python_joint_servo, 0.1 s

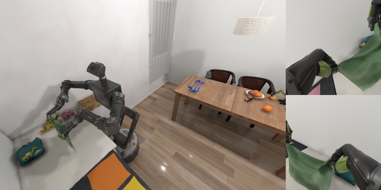R joints 88 63 -89 130 34 -50 88, 499 -137 1068, 35 39 -85, 92 5 40, 0, tips 17 44 122, 20 59 125, 4 55 124, -12 52 121, -28 54 109. L joints 99 45 -98 129 31 -69 85, 502 83 1064, 41 -11 -91, -88 22 -42, 0, tips 16 -37 125, 20 -52 126, 4 -50 126, -12 -47 122, -28 -49 109. Torso joints 433. Base. Camera 496 874 1774, -63 -52 -58, -62 78 -4
right.servo_j([1.540, 1.101, -1.549, 2.266, 0.596, -0.872, 1.534])
right.gripper.move(0.000)
right.move_thumb(0.017, 0.044, 0.122)
right.move_index(0.020, 0.059, 0.125)
right.move_middle(0.004, 0.055, 0.124)
right.move_ring(-0.012, 0.052, 0.121)
right.move_little(-0.028, 0.054, 0.109)
left.servo_j([1.719, 0.786, -1.714, 2.244, 0.547, -1.197, 1.486])
left.gripper.move(0.000)
left.move_thumb(0.016, -0.037, 0.125)
left.move_index(0.020, -0.052, 0.126)
left.move_middle(0.004, -0.050, 0.126)
left.move_ring(-0.012, -0.047, 0.122)
left.move_little(-0.028, -0.049, 0.109)
torso.move(0.433)
base.move(0.000, 0.000, 0.000)

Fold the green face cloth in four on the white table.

right.servo_j([1.479, 1.109, -1.555, 2.281, 0.514, -0.863, 1.570])
right.move_thumb(0.017, 0.058, 0.116)
right.move_index(0.020, 0.047, 0.121)
right.move_middle(0.004, 0.052, 0.122)
right.move_little(-0.027, 0.054, 0.109)
left.servo_j([1.672, 0.804, -1.731, 2.265, 0.479, -1.196, 1.506])
left.move_thumb(0.018, -0.063, 0.115)
left.move_index(0.019, -0.038, 0.120)
left.move_middle(0.004, -0.045, 0.122)
left.move_ring(-0.012, -0.048, 0.122)
